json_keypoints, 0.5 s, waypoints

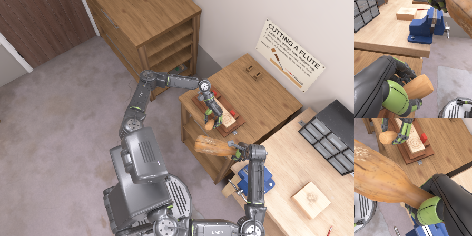R 455 -41 1064, -39 -17 -91, 58 72 -38, 0, tips 14 46 121, 22 49 125, 4 43 122, -13 47 122, -27 47 108. L 450 196 974, -43 -39 -81, -67 74 1, 32, tips 11 -22 124, 22 -69 125, 4 -69 125, -13 -66 122, -27 -66 109. Base. Camera 95 -264 2278, 14 39 -91, 93 -38 -2
{"right": {"points": [501.9, -21.3, 1173.1, 449.5, -48.6, 1068.2, 461.1, -34.2, 1060.6], "thumb": [14.3, 46.3, 120.7], "index": [21.7, 48.9, 125.1], "middle": [3.9, 42.8, 121.6], "ring": [-12.8, 46.6, 121.7], "little": [-26.8, 47.3, 108.0]}, "left": {"points": [502.0, 242.8, 1071.6, 432.4, 215.7, 974.1, 467.3, 177.0, 973.8], "thumb": [11.1, -22.0, 123.9], "index": [21.8, -69.2, 125.3], "middle": [3.6, -69.0, 125.4], "ring": [-12.7, -65.9, 121.6], "little": [-27.3, -66.1, 108.9]}, "base": [0.0, 0.0, 0.000]}

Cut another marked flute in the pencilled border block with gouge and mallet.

{"right": {"points": [503.1, -22.3, 1174.7, 449.4, -48.1, 1070.1, 460.9, -33.6, 1062.5], "thumb": [22.9, 83.8, 95.8], "index": [16.6, 15.2, 103.2], "middle": [5.3, 35.6, 117.4], "little": [-26.2, 46.6, 108.3]}, "left": {"points": [503.5, 245.6, 1077.4, 437.3, 211.4, 981.5, 462.8, 184.6, 980.6], "thumb": [13.0, -59.0, 109.9], "index": [20.6, -49.4, 118.7], "middle": [4.3, -58.4, 122.0], "ring": [-12.1, -60.9, 120.3], "little": [-27.2, -66.1, 108.9]}, "base": [0.1, 0.2, 0.000]}
